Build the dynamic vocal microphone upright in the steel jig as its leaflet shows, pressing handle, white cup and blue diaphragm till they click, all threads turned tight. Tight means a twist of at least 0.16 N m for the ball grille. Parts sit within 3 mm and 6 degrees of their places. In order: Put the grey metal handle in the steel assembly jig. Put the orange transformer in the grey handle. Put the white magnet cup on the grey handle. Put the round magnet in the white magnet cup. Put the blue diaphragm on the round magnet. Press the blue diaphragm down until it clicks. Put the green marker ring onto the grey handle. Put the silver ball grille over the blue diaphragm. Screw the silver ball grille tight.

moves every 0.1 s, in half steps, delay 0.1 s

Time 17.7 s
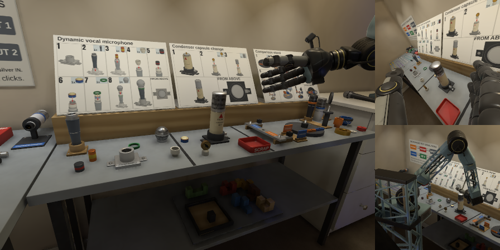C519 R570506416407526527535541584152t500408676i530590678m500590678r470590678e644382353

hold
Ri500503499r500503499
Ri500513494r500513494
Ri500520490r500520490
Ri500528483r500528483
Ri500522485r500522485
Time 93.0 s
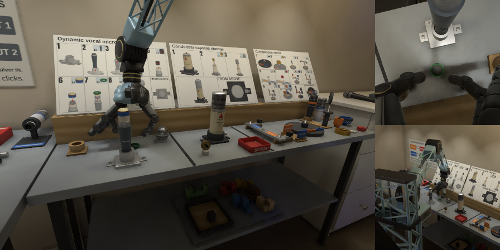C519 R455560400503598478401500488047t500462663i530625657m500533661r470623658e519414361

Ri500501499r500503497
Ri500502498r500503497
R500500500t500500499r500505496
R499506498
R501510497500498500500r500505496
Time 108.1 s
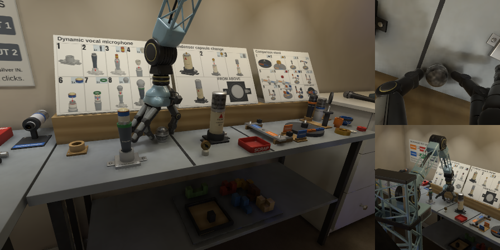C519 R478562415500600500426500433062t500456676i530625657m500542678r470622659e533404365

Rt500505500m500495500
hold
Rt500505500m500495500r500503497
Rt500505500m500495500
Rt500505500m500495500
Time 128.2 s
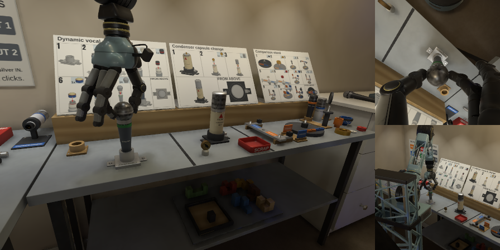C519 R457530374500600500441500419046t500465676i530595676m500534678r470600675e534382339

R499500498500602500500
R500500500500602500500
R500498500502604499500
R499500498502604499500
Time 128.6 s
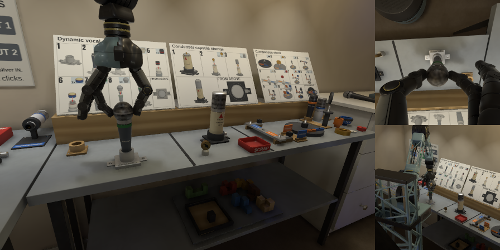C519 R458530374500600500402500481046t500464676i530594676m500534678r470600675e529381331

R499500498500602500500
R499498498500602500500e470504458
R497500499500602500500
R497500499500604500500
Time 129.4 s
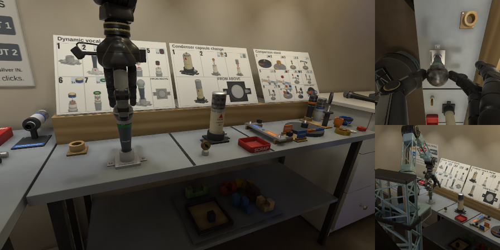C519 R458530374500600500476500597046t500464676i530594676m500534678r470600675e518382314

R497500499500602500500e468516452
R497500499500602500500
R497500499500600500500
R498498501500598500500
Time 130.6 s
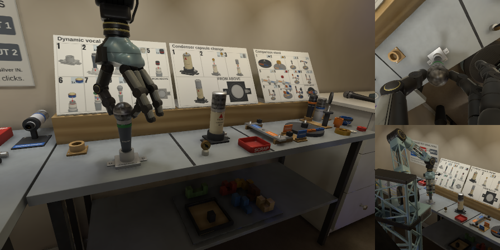C519 R457530373500600500593500463046t500465676i530594676m500534678r470600675e500395289

R500500500500550500500
R500498500500524500500
hold
hold
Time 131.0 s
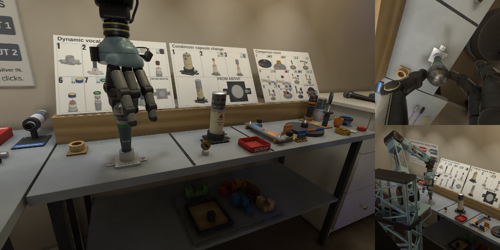C519 R457531373500600500572500431046t500465676i530594676m500534678r470600675e497399285

Rt500509498m500484496
Rt500503499m500494499
Rt500499500m500501500
R500500500
Rt500499500
Rt500499500m500501500
Rt500497500i500504498m500502500r500503498
Rt500493500i500511495m500506500r500509494
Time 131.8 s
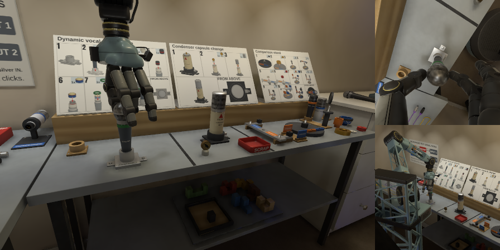C519 R457531373500600500572500431050t500463676i530594676m500537678r470600675e497399285

Ri500520489r500514491
Ri500517490m500503500r500516489
Ri500515490r500515489
Ri500511492r500511491
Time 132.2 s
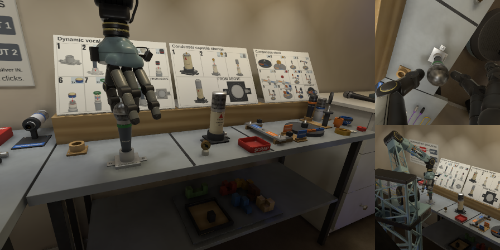C519 R457531373500600500572500431061t500457676i530613666m500541678r470615665e497399285

Ri500509493r500507494
Ri500506495r500504497
hold
hold
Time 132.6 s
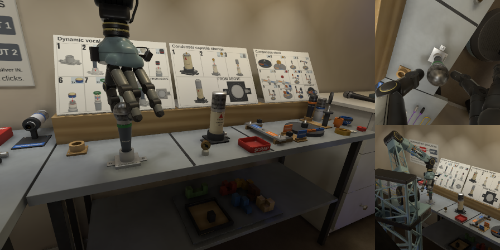C519 R457531373500600500572500431061t500457676i530623658m500541678r470625657e497399285

R500498500500498500500i500501499
R500498500500480500500
R500500500500458500500
R503500501500432500500
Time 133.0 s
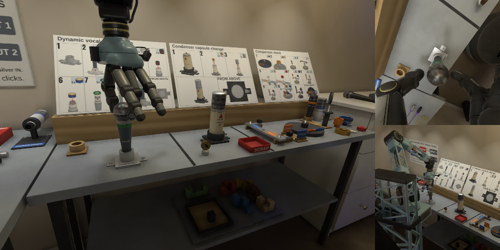C519 R457531373500600500579500438061t500457676i530624657m500541678r470624657e498398285

R503498501500414500500
R502498499500406500500
R500498500500406500500
R500500500500404500500e524478534
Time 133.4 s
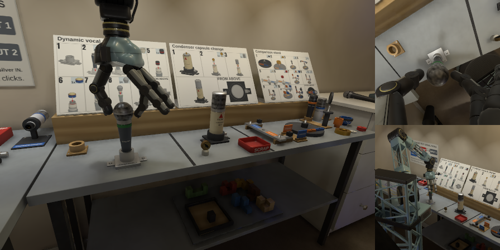C519 R457531373500600500600500496061t500456676i530624657m500541678r470624657e503393292

R500500500500402500500
R500500500500402500500
R501498502498402501500
R501498502498400501500
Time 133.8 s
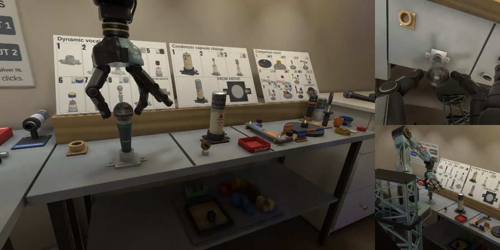C519 R457531373500600501578499563061t500456676i530624657m500541678r470624657e508388299

R500498500500400500500
R502500499500400500500
R500500500500400500500
R501500502498402501500
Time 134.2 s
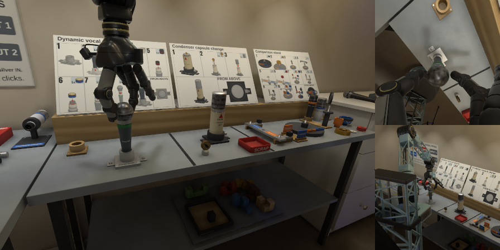C519 R457530373500600501515499599062t500456676i530624657m500541678r470624657e514384308

R500500500498402501500e523490536
R500498500500400500500
R502500499500400500500
R503500501500400500500
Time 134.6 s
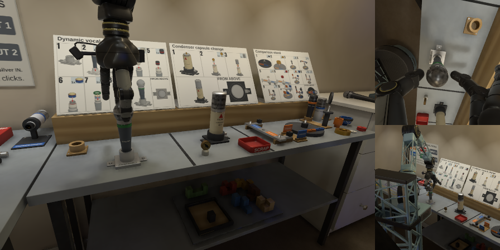C519 R457530373500600501445500584062t500456676i530624657m500541678r470624657e519382316

R503500501498400501500
R500498500498400501500
R500500500500398500500
R500500500500396500500
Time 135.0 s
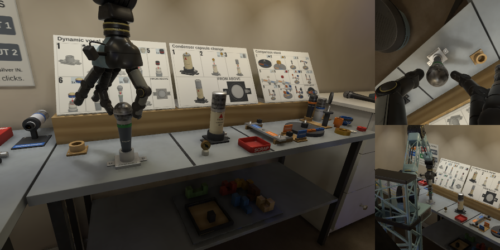C519 R457530374500600500403500525062t500456676i530624657m500541678r470624657e525381325

R500500500500396500500
R501498502500396500500
R501500502500396500500
R500500500500398500500e522506534
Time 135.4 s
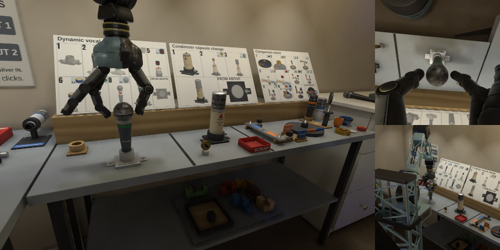C519 R457530374500600501413500450062t500456676i530624657m500541678r470624657e530381333

R500500500498400501500
R502500499497400499500
R501500502500400500500
R500502500500400500500
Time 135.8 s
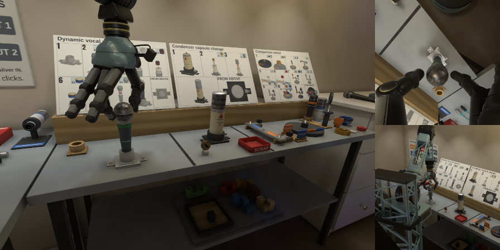C519 R458530374500600500470500405062t500456676i530624657m500541678r470624657e536382341

R500500500500400500500
R501500502500402500500
R500500500498402501500
R499500498498404501500e521514537
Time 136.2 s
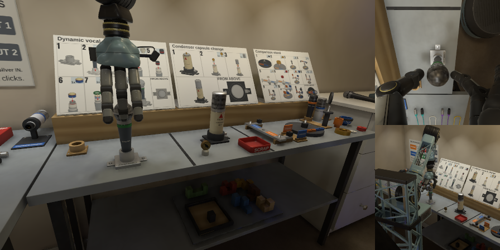C519 R458530374500600501542500409062t500456676i530624657m500541678r470624657e541385350

R501500502500418500500
R502500499500438500500
R502500499500466500500
R500500500
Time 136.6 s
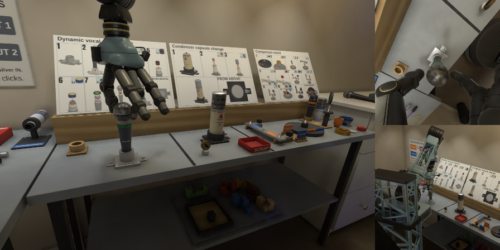C519 R458530374500600500583500444062t500456676i530624657m500541678r470624657e545387356

hold
hold
Rt500502500m500498500
R499500498t500505500m500495500
Rm500495500
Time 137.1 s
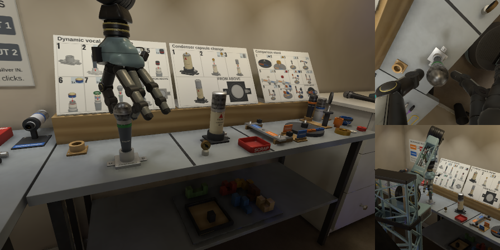C519 R458530374500600500584500445061t500457676i530624657m500541678r470624657e545387357

Rt500505500m500494500
Rt500505500m500494500
Rt500505500m500494500
Rt500505500m500499500
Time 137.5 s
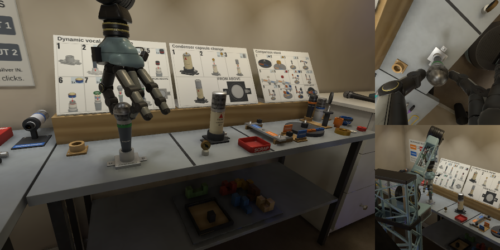C519 R457531373500600500583500445050t500462676i530624657m500535679r470624657e545387357

Rt500503499m500494498
Rt500509498i500495504m500483495r500497502
Rt500516495i500493506m500473491r500493506
Rt500518495i500492506m500471490r500492506
R500498500500504500500t500519495i500492506m500471490r500492506
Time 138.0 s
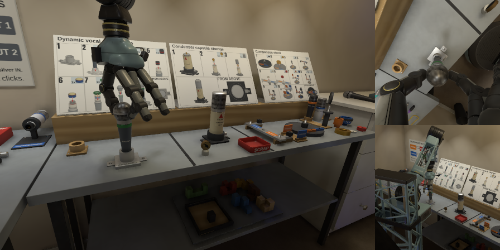C519 R457531373500600500583500445045t500464676i530621660m500533678r470621660e545387357

R500498500500524500500i500492506r500492506
R500498500500546500500i500492505r500492505
R500498500500572500500t500518495i500492505r500492505
R500498500500592500500i500492505r500492505
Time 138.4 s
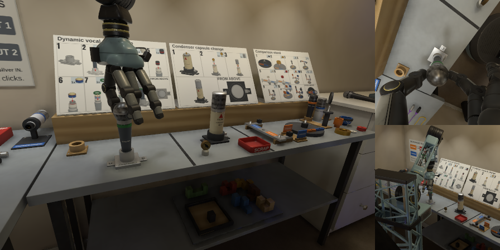C519 R457531373500600500573500432044t500465675i530611667m500533678r470611667e544387355

R500498500500600500500i500492504r500492505
R500498500500602500500i500492504r500492505
R502498499500602500500i500493504r500493504
R502498499500602500500
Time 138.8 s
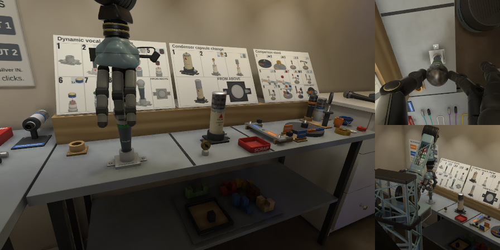C519 R457531374500600500512500401044t500465675i530601672m500533678r470602673e539384347

R502498499500600500500i500495503
R501498497499600498500
R501498497499602498500
R501498497502602499500
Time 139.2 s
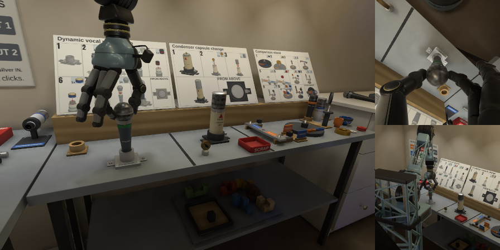C519 R457531374500600500442500419044t500465675i530596676m500532678r470598676e534382339

R501498497502600499500e471494453
R501498497500600500500
R499498498500602500500
R499498498500602500500
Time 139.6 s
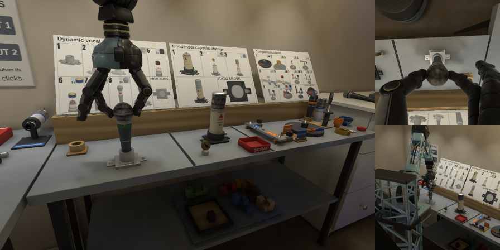C519 R457531374500600500402500480044t500465675i530595676m500532678r470598676e529381331

R499498496500602500500
R499498496500600500500
R499498496500600500500
R499498496500602500500
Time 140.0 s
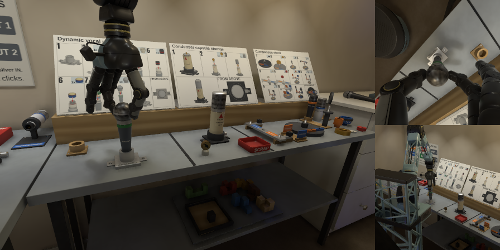C519 R458531374500600500414500552044t500465676i530595676m500532678r470598676e524381323

R499498496500602500500e471508453
R497498497500600500500
R497498497500600500500
R497498499500602500500
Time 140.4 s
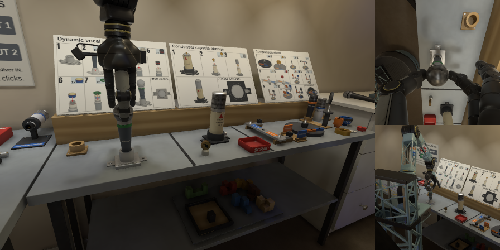C519 R458531374500600500472500596044t500465675i530595676m500532678r470598676e518383314

R497498499500602500500
R497498499500600500500
R497498499500586500500
R496498500500566500500
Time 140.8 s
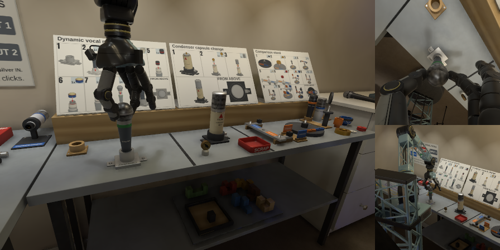C519 R458531373500600500545500590044t500465675i530595676m500532678r470598676e512385306

R496498500500538500500
R498498501500514500500
R498498501500502500500
hold
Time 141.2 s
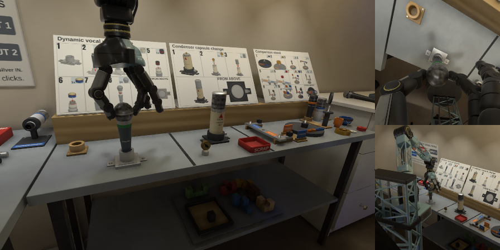C519 R458531373500600500571500570044t500465675i530595676m500533678r470598676e510387303

R496498501500500500500
R498498501500518500500
R500498500500540500500
R500498500500552500500
